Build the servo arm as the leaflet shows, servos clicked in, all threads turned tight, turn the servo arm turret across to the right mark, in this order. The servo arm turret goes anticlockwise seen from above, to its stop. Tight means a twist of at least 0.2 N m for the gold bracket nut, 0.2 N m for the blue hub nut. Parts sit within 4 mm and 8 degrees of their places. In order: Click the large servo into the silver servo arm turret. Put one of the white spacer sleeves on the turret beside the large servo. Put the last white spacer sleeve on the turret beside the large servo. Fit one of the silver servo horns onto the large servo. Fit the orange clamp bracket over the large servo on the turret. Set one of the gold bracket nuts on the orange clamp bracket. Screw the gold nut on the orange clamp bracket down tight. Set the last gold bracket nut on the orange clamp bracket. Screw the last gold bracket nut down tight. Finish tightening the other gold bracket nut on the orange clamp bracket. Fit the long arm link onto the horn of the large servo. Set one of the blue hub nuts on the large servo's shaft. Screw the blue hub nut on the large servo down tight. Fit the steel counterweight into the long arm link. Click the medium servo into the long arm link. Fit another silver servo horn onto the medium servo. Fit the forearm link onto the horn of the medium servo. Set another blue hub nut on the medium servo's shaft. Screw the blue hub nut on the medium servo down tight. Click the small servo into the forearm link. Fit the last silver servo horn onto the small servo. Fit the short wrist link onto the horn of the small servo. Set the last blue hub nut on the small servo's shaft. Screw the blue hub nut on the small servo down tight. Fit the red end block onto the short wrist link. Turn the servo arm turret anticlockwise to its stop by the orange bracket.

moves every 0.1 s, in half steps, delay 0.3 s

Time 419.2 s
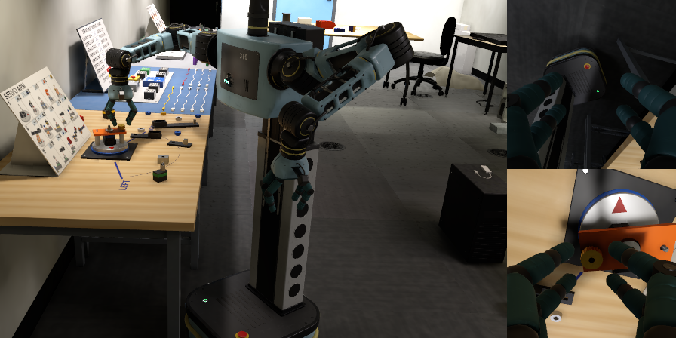C522 R390639699500600500407500463032t518476631i519524631m481523631r481476631e434571761 L526633534495598517404500472054t519535631i519465631m481465631r481535631e583542563

hold
hold
hold
hold
R501500503t500505500i500494500m500495500r500506500
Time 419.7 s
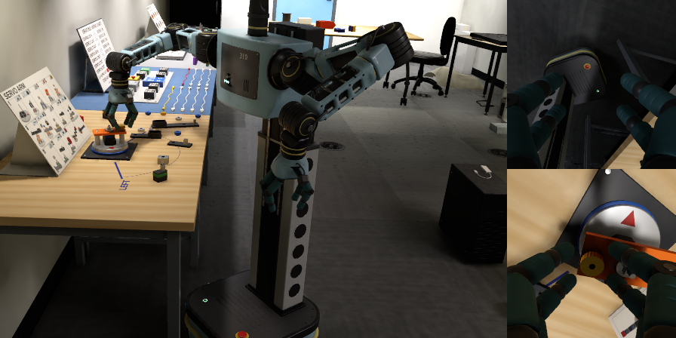C522 R390641699500600500419500442032t518476631i519524631m481523631r481476631e433571760 L526633534495598517404500472054t519535631i519465631m481465631r481535631e583542563

hold
R501502503t500505500i500494500m500495500r500506500
Rt500505500i500494500m500495500r500506500
Rt500505500i500494500m500495500r500506500
Rt500505500i500494500m500495500r500506500
Rt500505500i500494500m500495500r500506500
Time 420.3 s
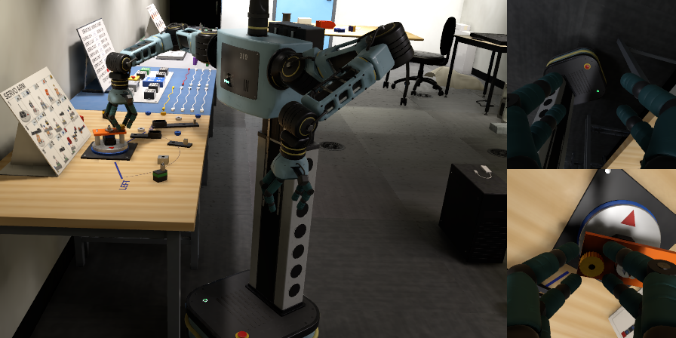C522 R390642699500600500418500442020t518482631i519518631m481518631r481482631e433571760 L526633534495598517404500472054t519535631i519465631m481465631r481535631e583542563

Rt500505500i500494500m500495500r500506500
Rt500505500i500494500m500495500r500506500
Rt500505500i500494500m500495500r500506500
Rt500505500m500495500
Rt500504500m500495500
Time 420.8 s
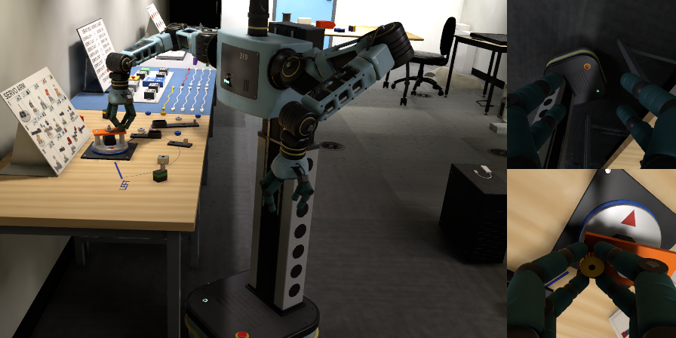C522 R390642699500600500418500442005t518489631i519510631m481512631r481490631e433571760 L526633534495598517404500472054t519535631i519465631m481465631r481535631e583542563

R500500500500516500500t500505498i500490496m500492497r500509496e503510499
R499500502500542500500t500513493i500479488m500481490r500520489
R499500502499578502500t500514492i500477487m500480488r500522487
R499500502499612502500t500517490i500473483m500475484r500526483
R499500502499634502500t500519489i500470480m500472481r500529480
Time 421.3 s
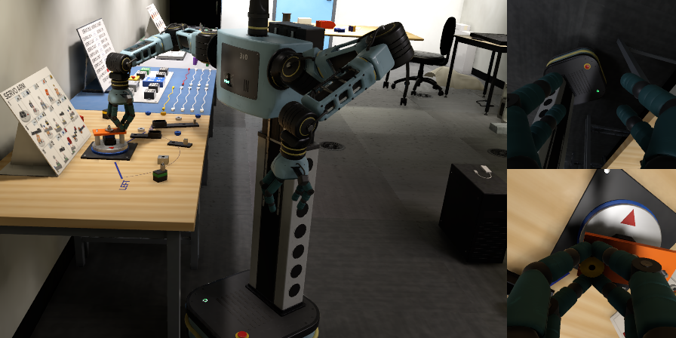C522 R390642699500600500418500443000t518494632i519507632m481507632r481494632e433571760 L526633534495598517404500472054t519535631i519465631m481465631r481535631e583542563

R501500503498646499500t500521487i500467476m500469478r500532477
R501500503498648499500t500522486i500466473m500466474r500535473
R501500503498650499500t500524484i500463469m500463471r500537469e503504499
R502500501500650500500
R502500501500650500500
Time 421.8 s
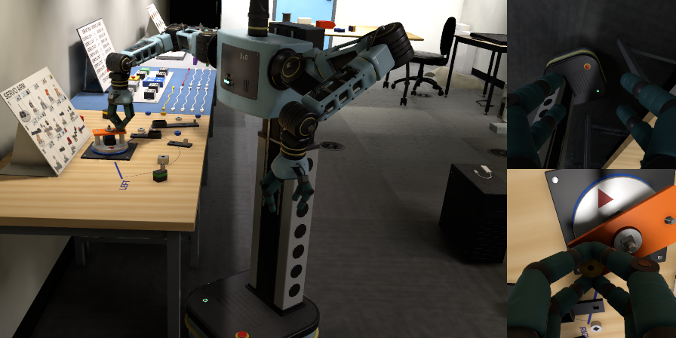C522 R390642699500600500403500524000t518496630i519504631m481506631r481496631e433572760 L526633534495598517404500472054t519535631i519465631m481465631r481535631e583542563

R502500501500650500500m500466472r500535470
R502500501500650500500e501504498
R502500501500652500500r500536470
R499500502500652500500
R499500502500650500500
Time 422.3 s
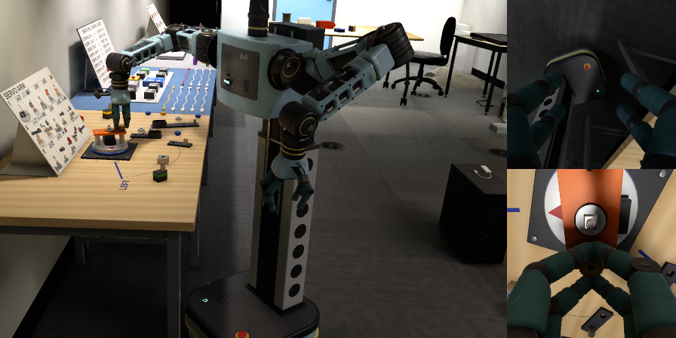C522 R390642699500600500474500596000t519496630i519505632m481504630r481498630e434572760 L526633534495598517404500472054t519535631i519465631m481465631r481535631e583542563

R499500502500650500500
R501500503500650500500e501502498
R501500503500650500500
R501500503500650500500
R502500501498652499500e501506498
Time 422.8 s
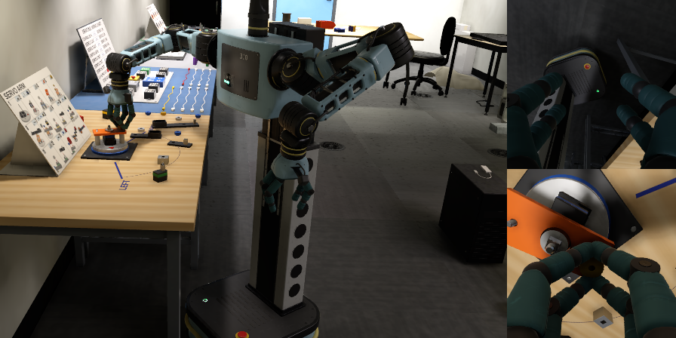C522 R390642699500600500564500577000t519496630i519505632m481505630r481497631e434572760 L526633534495598517404500472054t519535631i519465631m481465631r481535631e583542563

R502500501498652499500
R502500501498652499500
R502500501500650500500
R502500501500650500500e499504497
R502500501500650500500
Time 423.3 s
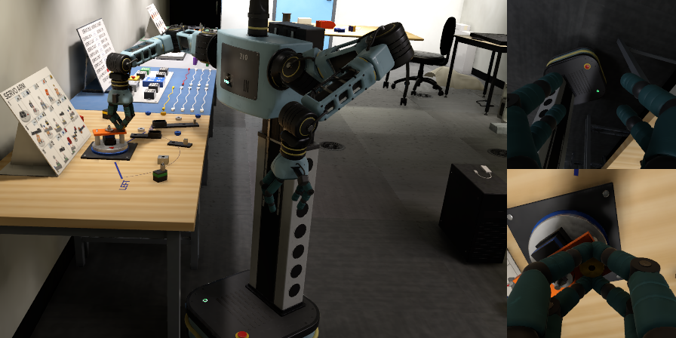C522 R390642699500600500596500471000t519496630i519505632m481505630r481497631e434573761 L526633534495598517404500472054t519535631i519465631m481465631r481535631e583542563

R502500501498650499500
R502500501498640499500
R500500500498622499500
R500500500498590499500
R500500500500554500500
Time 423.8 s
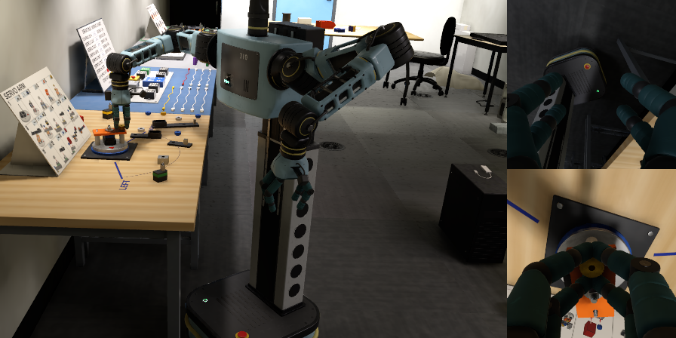C522 R390642699500600500532500405000t519496630i519505632m481505630r481496631e434573761 L526633534495598517404500472054t519535631i519465631m481465631r481535631e583542563

hold
Rt500522486i500464471m500466475r500535473
Rt500517490i500470479m500473482r500528480
hold
Rt500518489i500469478m500471481r500530479
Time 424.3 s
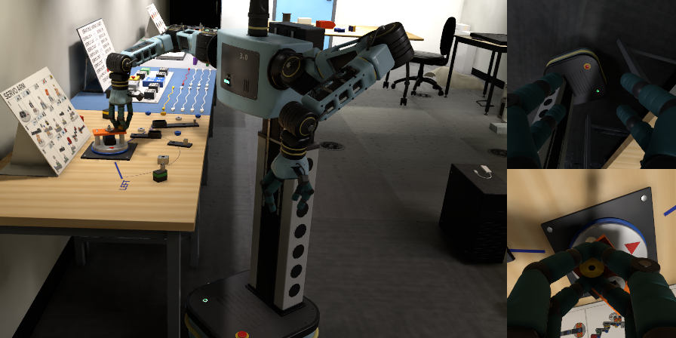C522 R390642699500600500473500404000t519496630i519505632m481505630r481496631e434573760 L526633534495598517404500472054t519535631i519465631m481465631r481535631e583542563

Rt500512493i500477485m500479487r500522486
R501498503500494500500t500500498i500494494m500495496r500505495
R501498503500472500500t500491501i500507499m500507500r500492499e503508499
R501500503500442500500t500491502i500508500m500508501r500491500
R500500500500404500500i500507501
R502500501500376500500i500505501
R502500501500360500500t500499500i500502500
